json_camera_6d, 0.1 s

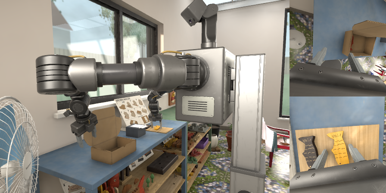R 102 259 1664, 13 91 40, 94 2 -34, 67. L -266 202 905, -1 85 53, 55 -44 71, 69. Base. Camera 447, -1 -100 -10
{"right": {"position": [0.102, 0.259, 1.664], "rotation": [0.320, -0.415, 0.852, 0.939, 0.018, -0.343], "gripper": 0.067}, "left": {"position": [-0.266, 0.202, 0.905], "rotation": [-0.834, -0.297, 0.465, 0.552, -0.441, 0.708], "gripper": 0.069}, "base": [0.000, 0.000, 0.000]}

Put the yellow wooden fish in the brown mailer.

{"right": {"position": [0.102, 0.259, 1.664], "rotation": [0.320, -0.414, 0.852, 0.939, 0.018, -0.343], "gripper": 0.033}, "left": {"position": [-0.267, 0.202, 0.905], "rotation": [-0.834, -0.297, 0.465, 0.552, -0.441, 0.708], "gripper": 0.069}, "base": [0.000, 0.000, 0.000]}
